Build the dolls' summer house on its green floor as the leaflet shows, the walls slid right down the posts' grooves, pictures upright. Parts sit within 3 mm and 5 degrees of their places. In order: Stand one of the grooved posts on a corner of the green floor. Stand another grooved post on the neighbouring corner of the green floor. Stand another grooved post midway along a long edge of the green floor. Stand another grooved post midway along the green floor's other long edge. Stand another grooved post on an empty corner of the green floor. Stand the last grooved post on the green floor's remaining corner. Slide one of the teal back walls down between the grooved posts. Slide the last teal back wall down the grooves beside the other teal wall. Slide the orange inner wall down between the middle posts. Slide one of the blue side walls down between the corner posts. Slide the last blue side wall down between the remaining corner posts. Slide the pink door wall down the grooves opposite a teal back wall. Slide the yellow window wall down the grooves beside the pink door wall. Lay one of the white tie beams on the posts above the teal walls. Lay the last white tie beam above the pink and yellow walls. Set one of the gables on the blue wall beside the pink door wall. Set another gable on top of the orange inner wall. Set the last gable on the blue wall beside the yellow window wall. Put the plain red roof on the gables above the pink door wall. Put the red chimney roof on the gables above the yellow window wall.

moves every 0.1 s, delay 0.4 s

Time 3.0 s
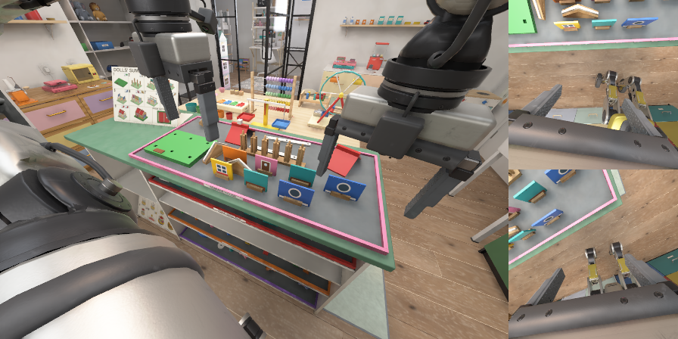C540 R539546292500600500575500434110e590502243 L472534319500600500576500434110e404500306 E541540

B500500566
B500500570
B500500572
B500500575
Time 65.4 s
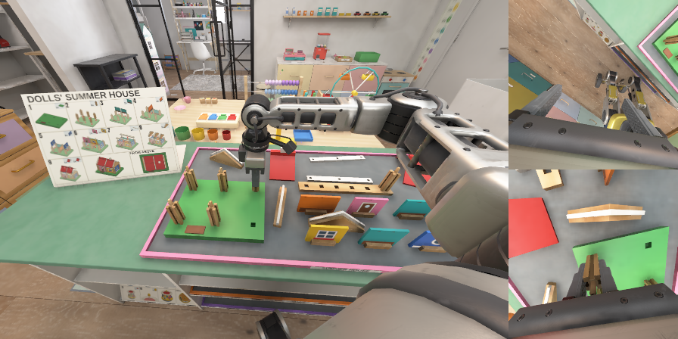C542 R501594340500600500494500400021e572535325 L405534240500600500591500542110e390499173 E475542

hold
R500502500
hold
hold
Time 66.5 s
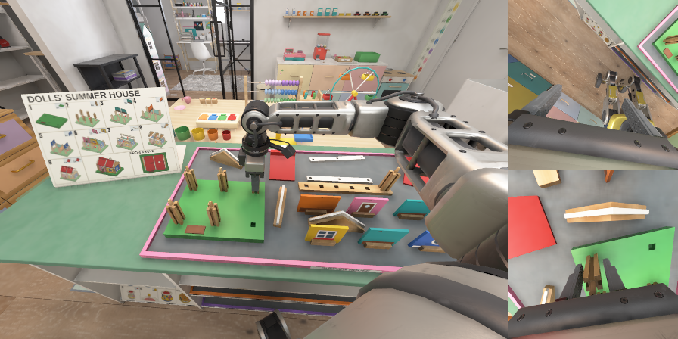C542 R501597340500600500494500400036e571537325 L405534240500600500591500542110e390499173 E475542

R504463500
R515465501
R534479501
R547491501
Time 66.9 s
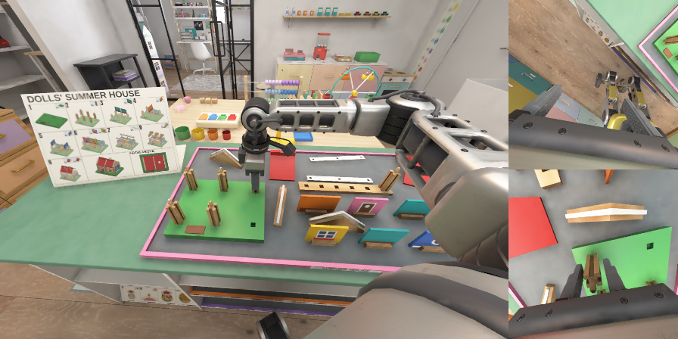C542 R501592340500600500494500400036e572534325 L405534240500600500591500542110e390499173 E475542

R551496502
R551498502
R552499502
R552499502
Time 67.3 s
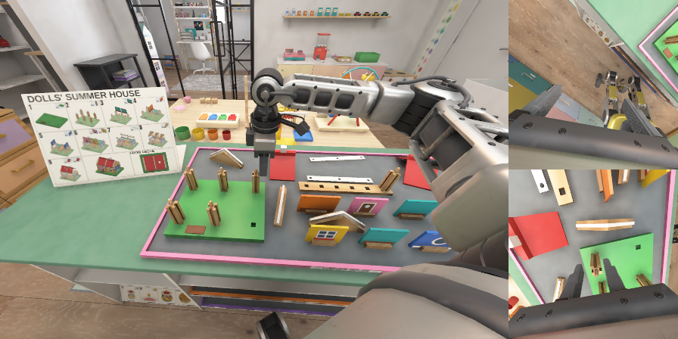C542 R509580340500600500494500400036e579531322 L405534240500600500591500542110e390499173 E475542

R551499502
R551499502
R552499502
R552499502
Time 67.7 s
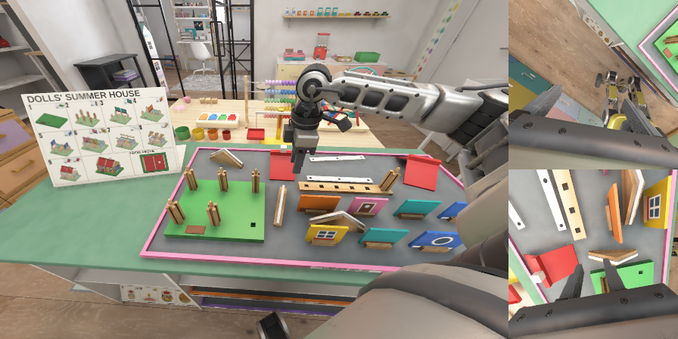C542 R535579341499600500494500400036e601531307 L405534240500600500591500542110e390499173 E475542

R551499502500499499500
R551499502
R552499502
R552499502e511502476
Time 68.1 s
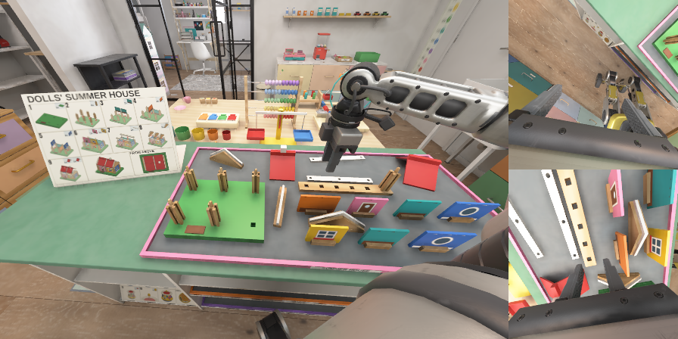C542 R558578342499600500494500400036e613530292 L405534240500600500591500542110e390499173 E475542

R551499502e509503479
R548500502e507502483
R543501502e505500487
R534503501e503501491
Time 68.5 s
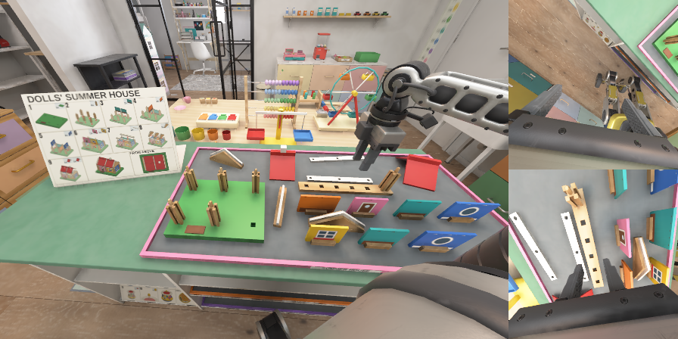C542 R578578342500600500495500400036e618530283 L405534240500600500591500542110e390499173 E475542

R524505501
R514508501
R505513500
R501519500
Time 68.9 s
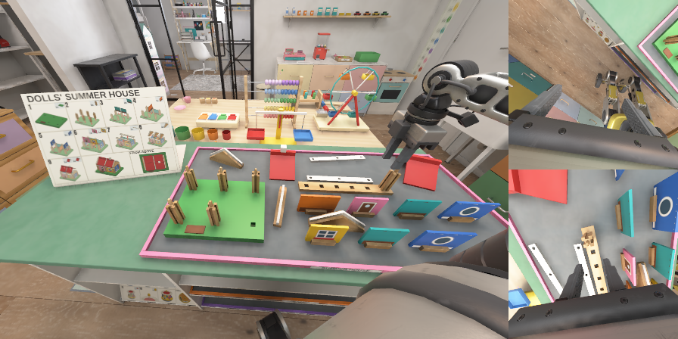C542 R601578343500600500495500400036e621531274 L405533240500600500591500542110e390499173 E475542

R500526500
R500529500
R499527500
R499522500
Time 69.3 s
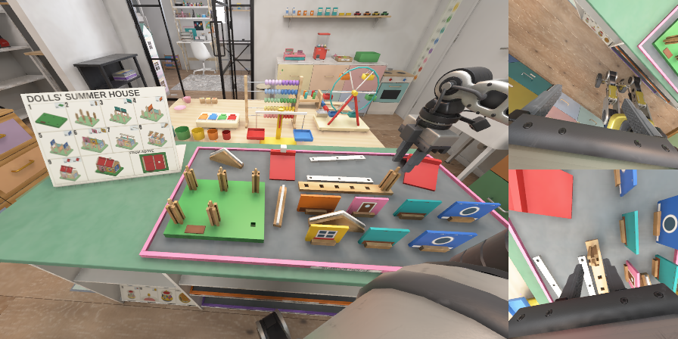C542 R606581343500600500495500400036e621530273 L405533240500600500591500542110e390499173 E475542

R500515500
R501508500
R500503500
R500501500
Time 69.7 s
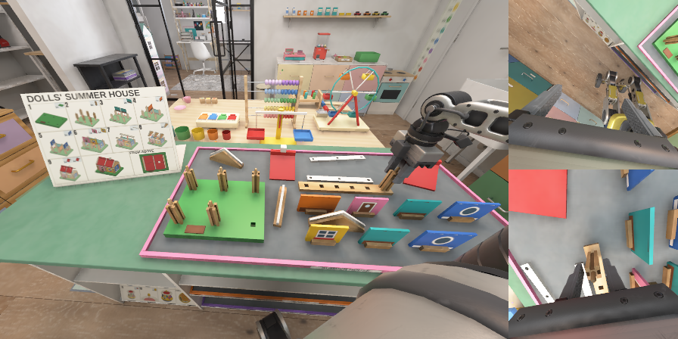C542 R606593343500600500495500400036e621530273 L405533240500600500591500542110e390499173 E475542

hold
hold
R500500500500500500464
hold
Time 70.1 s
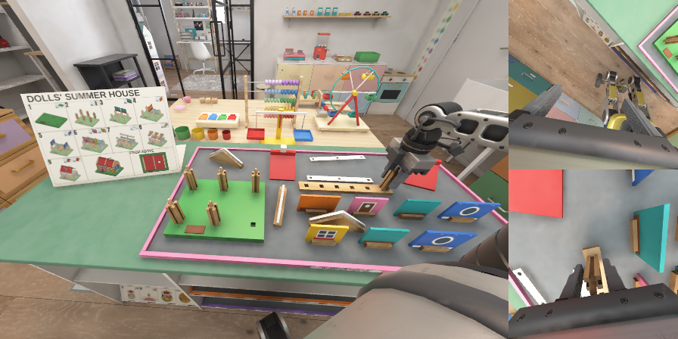C542 R606598343500600500495500400036e621530274 L405533240500600500591500542110e390499173 E475542

hold
hold
R500495500
R500488500
R500480500
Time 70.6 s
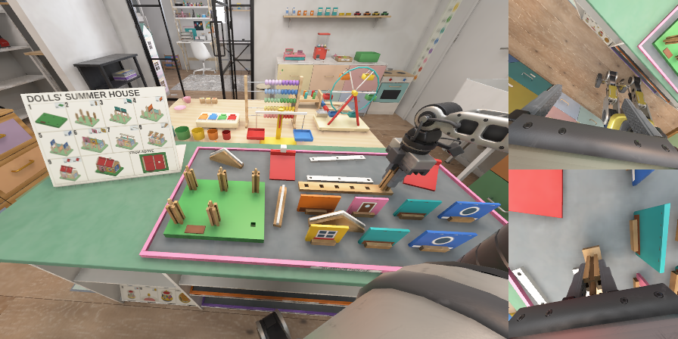C542 R606598343500600500495500400022e621530274 L405533240500600500591500542110e390499173 E475542

R500473500
R500473500e501502499
R499477500e501503500
R500485500e500502501
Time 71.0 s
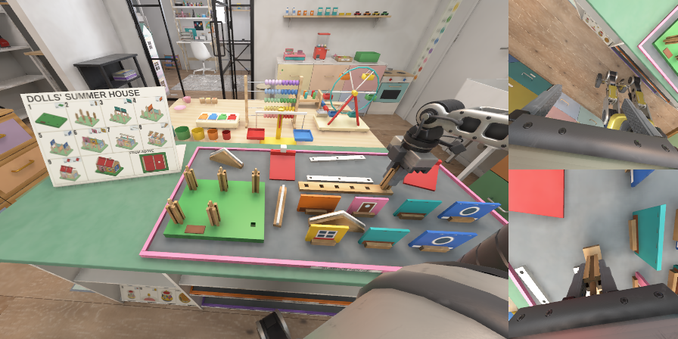C542 R606594343500600500495500400021e621530273 L405533240500600500591500542110e390499173 E475542

R500494500
hold
hold
hold
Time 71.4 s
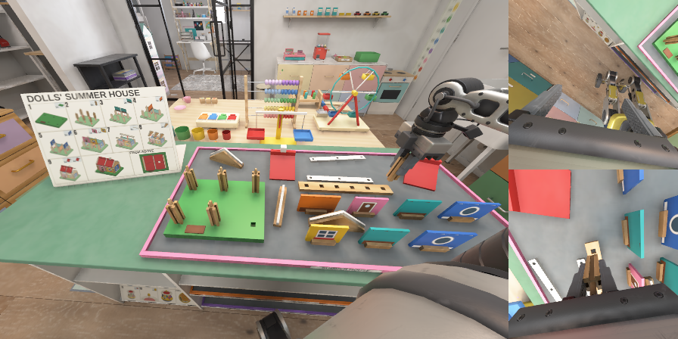C542 R606584343500600500495500400021e621530273 L405533240500600500591500542110e390499173 E475542

R490498497
R479496494
R470493490
R462492488
R456491486
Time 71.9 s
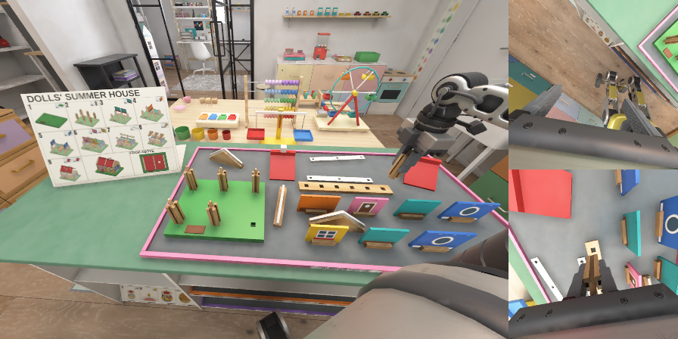C542 R606583343500600500495500400021e621531273 L405533240500600500591500542110e390499173 E475542

R453491485
R453491485
R452491485
R452491485
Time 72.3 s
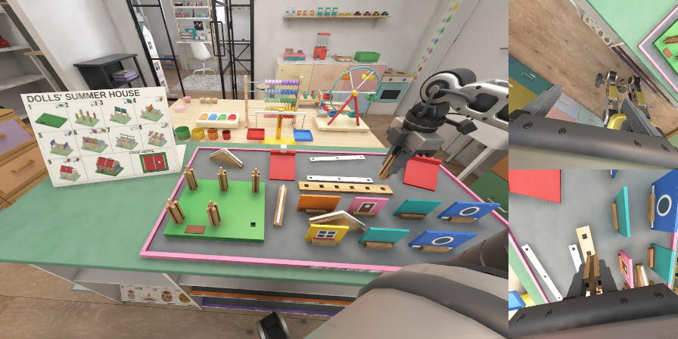C542 R594580339501600500495500400021e621530273 L405533240500600500591500542110e390499173 E475542

R453491485
R453493485
R452496485
R452498485
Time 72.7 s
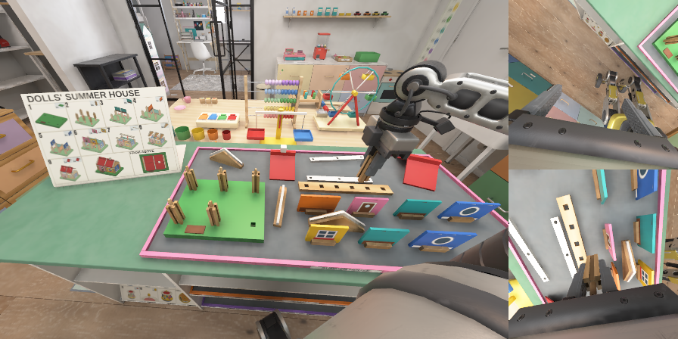C542 R570575332501600500495500400021e618530281 L405533240500600500591500542110e390499173 E475542

R451500485e474495537 Le500500499
R451503485499501501500
R452505486
R454512485
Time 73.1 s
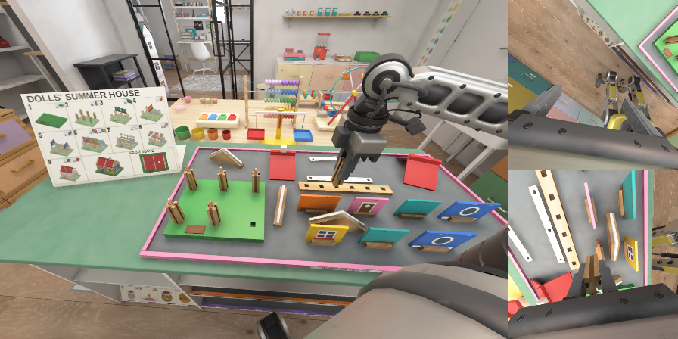C542 R548573325501600500495500400021e611530296 L405533240500600500591500542110e390499173 E475542

R455517486500500500500
R455518486
R456518486
R462519488e460504519
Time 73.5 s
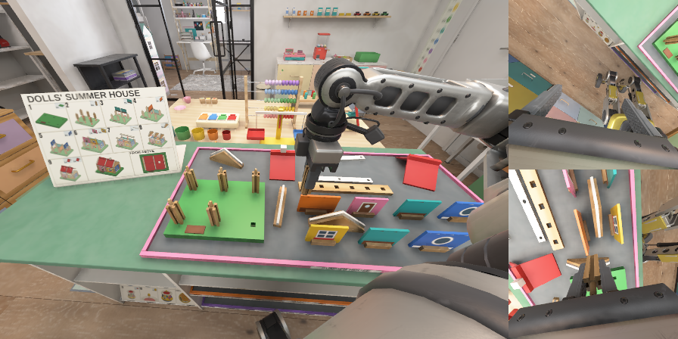C542 R529574319500600499494499400021e600528309 L405534240500600500591500542110e390499173 E475542

R469519490e468504513
R479516494e477509507
R488514497e489508504
R495508499
